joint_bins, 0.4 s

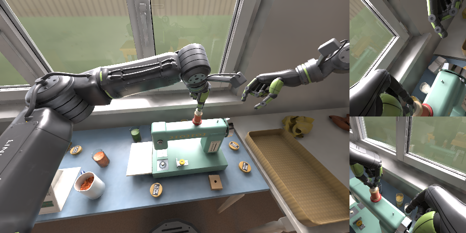R joints 95 82 -71 101 120 -73 12, 421 -320 383, -17 48 -86, 94 34 0, 23, tips 15 21 124, 15 74 126, 6 43 74, -10 40 66, -21 39 60. L joints 101 1 -80 89 68 -80 59, 458 -151 346, 2 -2 -100, -86 50 -3, 0, tips 13 -41 124, 16 -54 126, 6 -43 70, -10 -41 62, -21 -40 56. Torso joints 420. Base. Camera 100 -11 636, 73 -8 -67, -11 -99 0

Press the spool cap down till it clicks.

128 129 128 130 128 128 129 60 128 128 128 128 128 128 128 128 128 128 128 128 128 128 128 135 127 136 124 135 121 123 22 128 145 130 126 111 130 128 128 132 128 128 130 128 128 130 128 128 128 128
